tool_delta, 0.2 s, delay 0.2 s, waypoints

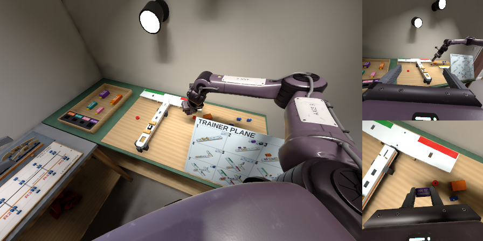R 51 535 519, -10 90 43, 97 0 23, 36. L -509 329 154, 66 7 75, 75 -11 -65, 110. Base. Head -20 50. Camera 657, 0 77 64, 100 0 0

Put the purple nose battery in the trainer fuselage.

R487402473515500471490 L500500500500500500500 B500500500
